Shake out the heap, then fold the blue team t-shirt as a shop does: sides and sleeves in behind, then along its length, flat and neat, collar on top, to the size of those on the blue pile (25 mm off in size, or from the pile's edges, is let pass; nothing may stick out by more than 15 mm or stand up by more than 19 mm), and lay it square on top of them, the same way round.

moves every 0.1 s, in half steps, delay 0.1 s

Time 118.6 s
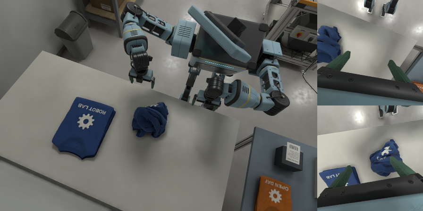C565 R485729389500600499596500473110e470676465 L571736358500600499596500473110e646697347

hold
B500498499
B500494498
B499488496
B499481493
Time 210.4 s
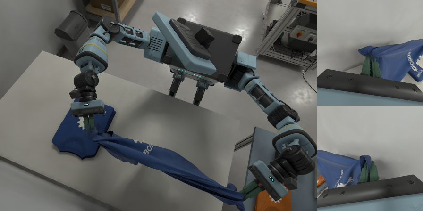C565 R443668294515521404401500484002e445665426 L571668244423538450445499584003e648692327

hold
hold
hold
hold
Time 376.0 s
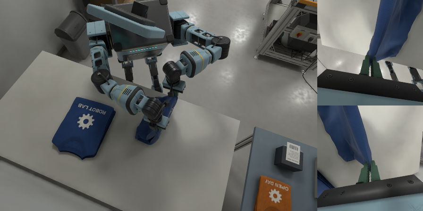C565 R509733325519598490588479457006e439699374 L533733374519598491411521541007e587686421

R476500511 L478500511 B508509499
R478500511 L476500511 B509510500
R476500511 L474500511 B509510500
R474500513502500500500 L474500513 B509511500
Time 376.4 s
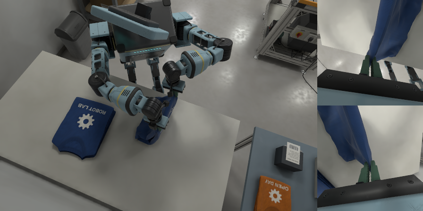C565 R509733325519598490588479457006e436700370 L532733374519598491411521541007e589685417

R472500515 L472498515 B509511500
R472500515 L472498515 B510512500
R470500514 L472500513 B510512500
R470500514 L470500514 B510512500
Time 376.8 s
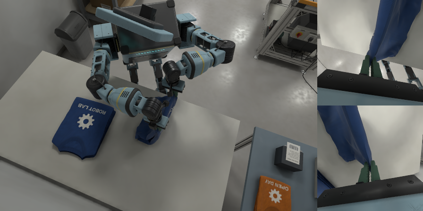C565 R509733325519598490588479457006e434700367 L532733374519598491411521541007e591684412

R470502514 L470500514 B511512500
R468500514 L468500516 B511513499
R468500514 L470500514 B511513499
R470500516 L470500514 B511513500
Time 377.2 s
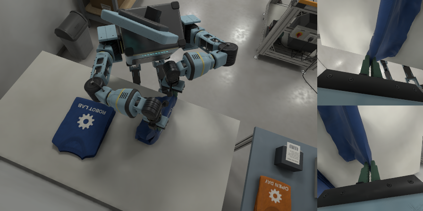C565 R508733325519598490588479457006e432701363 L532733374519598491411521541007e593683407

R470500516 L468498516 B511514500
R468502516 L468500516 B511514500
R468500516 L470500516 B511513500
R468500516 L470500516 B511513500
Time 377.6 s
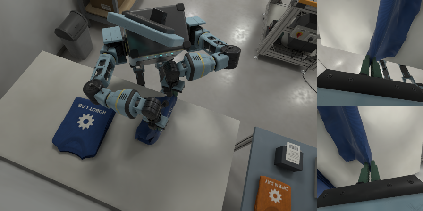C565 R508733325519598490587479456006e431702361 L532733374519598491411521541007e595682402

R468500514 L468500516e474488497 B511513499
R470500514 L468500514 B511513499
R470498514 L470500514 B511513500
R470498514 L472498515 B510512500
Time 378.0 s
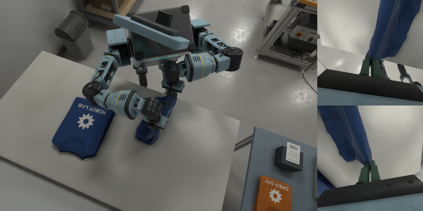C565 R508733325519598490587479456006e430703359 L531733374519598491411521541007e596680397

R472500515 L472500515 B510512500
R472500515 L470500514 B510512500
R472500513 L472500513 B510511500
R474500513 L474500513 B509510500
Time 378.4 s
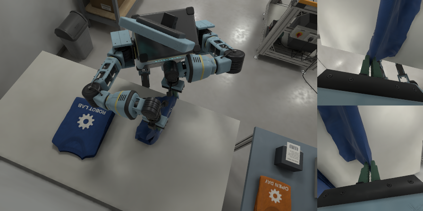C565 R508733325519598490587479457006e430704358 L531733375519598491411521541007e597679393

R476500513 L474500511 B508510500
R476500513 L476498511 B508510500
R478500511 L478498511 B508510499
R481500510 L481500510 B508509499
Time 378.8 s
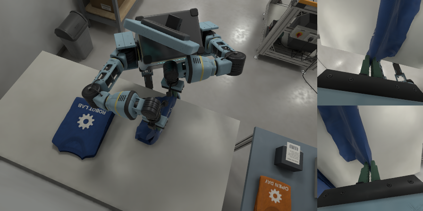C565 R508733325519598490587479456006e429704357 L531733375519598491411521541007e597679390

R481500508 L481500510 B507508500
R481500508 L483500510 B506507500
R483500508 L485500510 B505507500
R487500508 L485500508 B505506500
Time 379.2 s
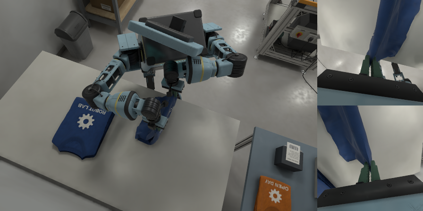C565 R508733325519598490587479456006e429705357 L531733374519598491411521541007e597678387

R489500507 L487500504 B505505500
R489500505 L490500503 B504504500
R489500505 L491500505 B503504500
R491500505 L493498505 B502503500
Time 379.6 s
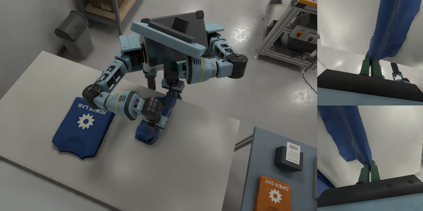C565 R508733325519598490587479456006e430705356 L531733374519598491411521541007e597678386

R496498503 L496498503 B502502500
L496500501
R498500500
hold
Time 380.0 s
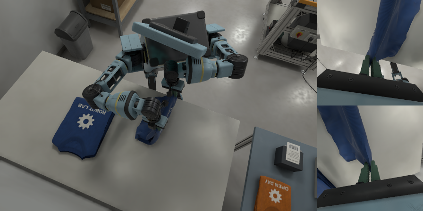C565 R508733325519598490587479456006e430705356 L531733374519598491411521541007e597678385

hold
hold
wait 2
R502502498 L502502500
R517516494501500504500 L515516494501500504500
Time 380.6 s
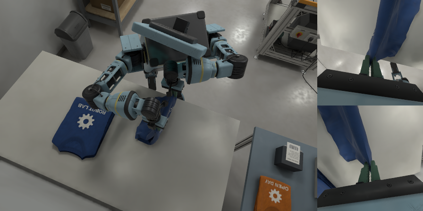C565 R507733325519598490587479456006e430705356 L531733374519598491411521541007e597678385

R532532488505498509500 L530532488503498508500
R540540485507498511500 L540540485505498511500
R540540485505498511500 L540540485505498511500
R540538485505500511500 L538538487505498511500
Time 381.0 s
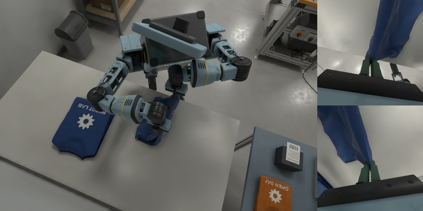C565 R513739323514599493589485457006e437707353 L536739372514599493410516541007e605682384

R538540485505500511500 L536538486505500511500
R540540485505498511500 L538538487505500511500
R540538485505498509500 L538540487505498511500
R540538485505498509500 L538538487505498511500
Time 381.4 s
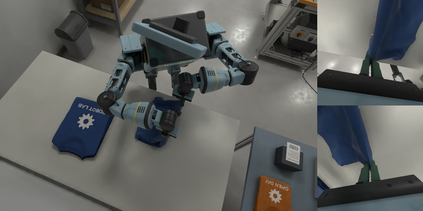C565 R522748320506600497590493457006e448709349 L545747369507600497409507541007e617690384

R538540485503498510500 L536538484505498511500
R534536486503500508500 L534536486505500509500
R532534488503500506500 L532536488503500506500
R530534488503500506500 L529534490503500506500
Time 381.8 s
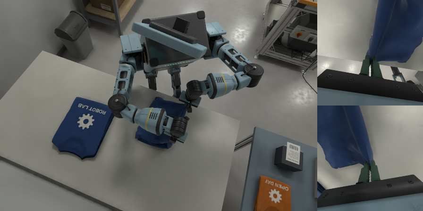C565 R530756316499600501590501457006e460712346 L553756366499600501408499540006e627698386

R530534488503500508500 L529534490503500508500
R530534488501500508500 L529534490503500508500
R529532490501500506500 L529534490501500506500
R529532490503500506500 L530534488501500506500
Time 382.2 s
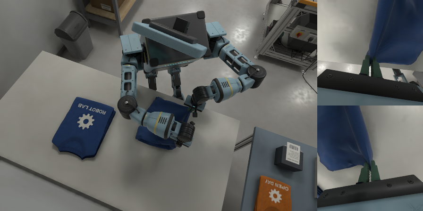C565 R537763314494600503590507457006e471714346 L559763364494600503409493540006e635704389

R530534488503500506500 L530534488503500506500
R532534488501500506500 L532534488503500506500e524522515
R530534488501500506500 L529534490503500506500e526516517
R525534491503500506500 L525532491503500506500
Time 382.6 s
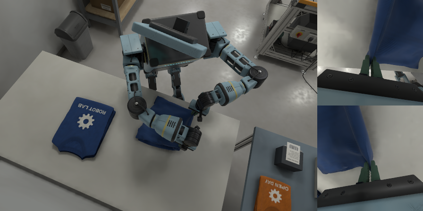C565 R543771311489599505590512458006e482717347 L566771361489599505409488540006e640710392

R521532493503500506500 L521532491503500506500
R519532492501500506500 L519534492501500506500
R519530490501500506500 L519534492501498506500
R519532490501500504500 L519534492503498506500
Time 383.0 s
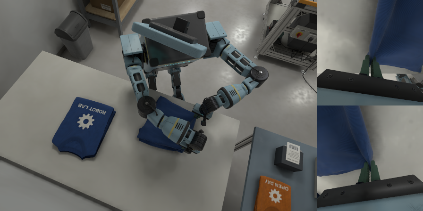C565 R548778309484599507589517458006e494720350 L571778359485599507410483540006e644714395

R519530492501498504500 L519530492501500504500
R511518495 L510518497
R504506499500500502500 L502506500500500502500
hold
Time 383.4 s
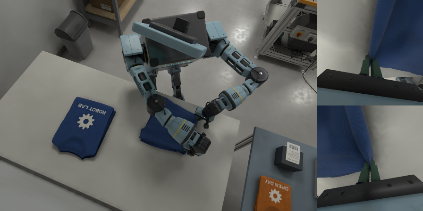C565 R552784308481598509589521459006e504723354 L574784358481598508410480539007e647719397

R500500500
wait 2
R500504500 L500504500
R500510500500500500510 L500510500500500500510
R500510500500500498500 L502510498500500498500
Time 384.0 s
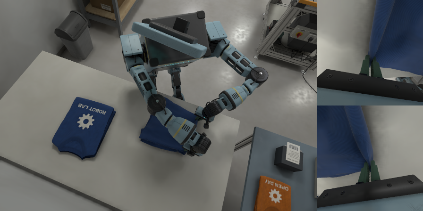C565 R552784308481598509589521458006e505723354 L574784358481598508410479539007e647719397

R502502498498500498522 L504502499500500496522
R504496499499500496500 L504496499499500496500
R504492499499500496503 L502494498499500496500
R502482498499500496500 L502482498499500496500
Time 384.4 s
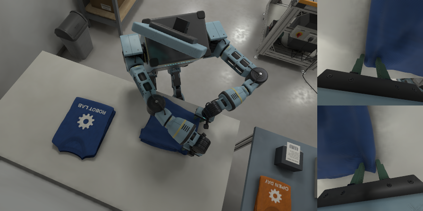C565 R552785308483598508589519458033e504724354 L575785358483598508410481539033e646719397

R502470500497500494500 L502468500497500496500
R500460500497500494500 L500460500497500494500
R500458500499500494503 L500458500499500494503
R500458500499500496500 L500456500499500496500
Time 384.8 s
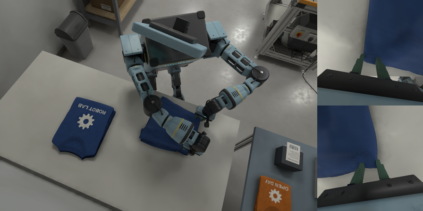C565 R553779307487599506590514458033e499721352 L575779357487599506409486539033e646715396

R500458502499500496500 L500456500497500496500
R479458509497500494500 L480458512497500494500
R449458518497500494500 L450458528499500494500e466460478
R427458523499500494500 L433456536499500492500e459456473
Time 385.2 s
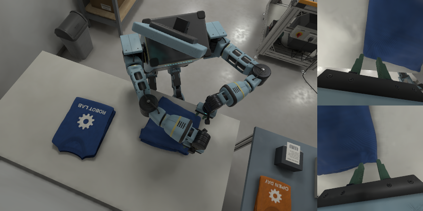C565 R551770308491600504590510458036e492716349 L574770358490599504409490540036e645710396

R426458527499500492500 L431456538497500492500e453464470
R428460527499498492500 L433458540497498494500
R430456526499498494500 L433456540497498494500
R428458527499500494500 L433456538499500494500
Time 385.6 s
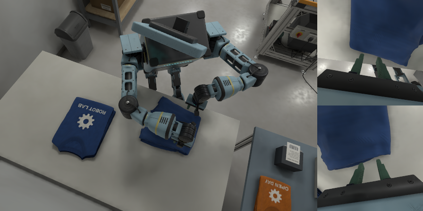C565 R536761313497600501591504458036e469713346 L559760367496600501408496539036e634701389

R428456527499500494500 L433456538499500494500
R428456525499500494500 L433456540497500494500
R430458526499498494500 L435458538497498494500
R449470518499498496500 L454470527499498496500
